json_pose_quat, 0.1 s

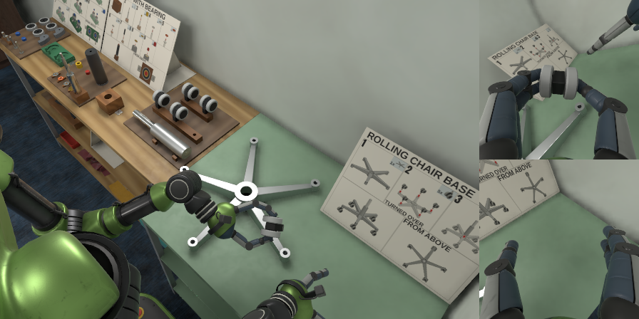R 450 -435 144, 64 -51 -57, -62 -79 0, 126, tips 0 -75 146, 12 74 147, -12 74 147. L 486 -210 180, 62 -78 -14, -71 -47 -52, 43, tips 0 29 145, 12 -31 146, -12 -30 146. Base. Camera 107 -479 1033, 45 43 -78, 68 -73 -1
{"right": {"position": [0.450, -0.435, 0.144], "rotation": [0.152, 0.839, -0.289, 0.436], "gripper": 0.126, "thumb": [0.000, -0.075, 0.146], "index": [0.012, 0.074, 0.147], "middle": [-0.012, 0.074, 0.147]}, "left": {"position": [0.486, -0.210, 0.180], "rotation": [0.112, 0.563, -0.502, 0.646], "gripper": 0.043, "thumb": [0.000, 0.029, 0.145], "index": [0.012, -0.031, 0.146], "middle": [-0.012, -0.030, 0.146]}, "base": [0.000, 0.000, 0.000]}

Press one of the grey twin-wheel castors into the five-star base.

{"right": {"rotation": [0.153, 0.838, -0.288, 0.436]}, "left": {"position": [0.496, -0.223, 0.171], "rotation": [0.138, 0.636, -0.439, 0.620], "gripper": 0.028, "thumb": [0.000, 0.004, 0.136], "index": [0.012, -0.007, 0.139], "middle": [-0.012, -0.006, 0.139]}}
